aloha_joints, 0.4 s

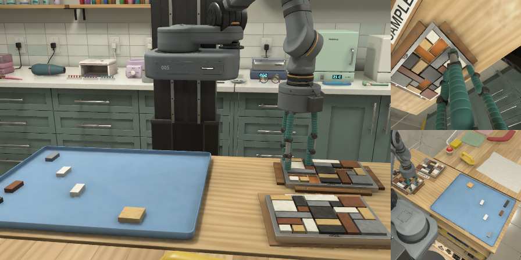R joints -90 58 52 106 -7 25 25, 371 352 33, 0 0 -100, 1 -100 0, 58. Torso joints 863. Base. Camera 1324 215 406, -95 -12 -30, -12 99 0
[-1.578, 1.020, 0.903, 1.853, -0.116, 0.443, 0.435, 0.45, 0.863, 0.000, 0.000, 0.000]

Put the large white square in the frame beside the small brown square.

[-1.570, 1.030, 0.830, 1.896, -0.126, 0.477, 0.409, 0.45, 0.863, 0.000, 0.000, 0.000]
